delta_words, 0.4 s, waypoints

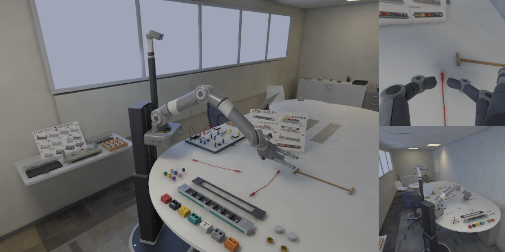R 507 690 1246, 58 70 41, 69 -15 -71, 21, tips 0 -23 158, 30 125 157, 0 21 160, -30 125 157. Base. Camera 798, -1 35 94, 100 2 0

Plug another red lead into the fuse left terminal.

R right 13 down 45 near 19 tipaway 4 cw 2 tipright 2 open 1t500500500i500500500m500500500r500500500 B500500500
